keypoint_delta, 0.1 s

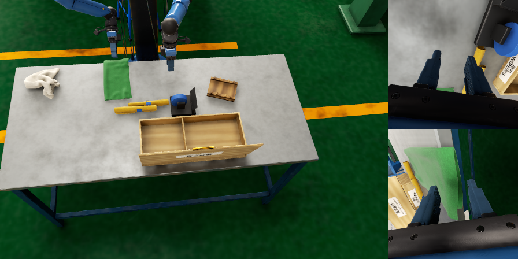R -334 1439 1236, 12 57 -81, -8 82 57, 46. L -21 1306 1074, 3 98 -20, 17 -20 -97, 40. Base. Camera 2312, 7 88 48, 100 -8 0

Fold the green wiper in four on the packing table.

R500501499500499501500499501 L500500500 B500500500
